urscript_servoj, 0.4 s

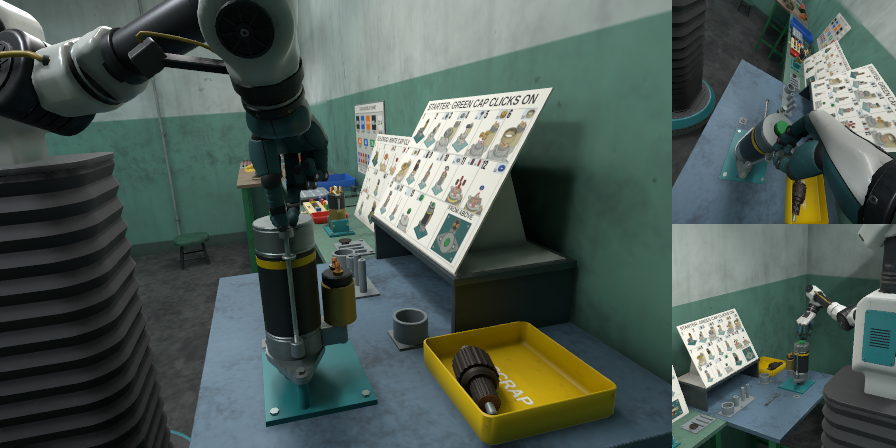R joints 55 42 47 63 -112 -89, 488 -502 253, 0 0 -100, 28 96 0, 5, tips 15 35 124, 24 53 126, 6 56 125, -10 40 66, -22 39 59. Torso joints 445. Base. Camera 461 -973 361, 18 95 -25, 98 -20 -7
servoj([0.9614, 0.7292, 0.8210, 1.0961, -1.9470, -1.5467])
rq_move(243)
set_thumb([0.015, 0.035, 0.124])
set_index([0.024, 0.053, 0.126])
set_middle([0.006, 0.056, 0.125])
set_ring([-0.010, 0.040, 0.066])
set_little([-0.022, 0.039, 0.059])
set_torso([0.445])
set_base([0.000, 0.000, 0.0000])

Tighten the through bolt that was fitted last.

servoj([0.8047, 0.7954, 1.0309, 1.2278, -1.8320, -1.2971])
rq_move(255)
set_thumb([0.016, 0.045, 0.122])
set_index([0.023, 0.050, 0.124])
set_middle([0.006, 0.052, 0.124])
set_ring([-0.010, 0.040, 0.062])
set_little([-0.021, 0.039, 0.056])
set_base([0.000, 0.000, 0.0001])
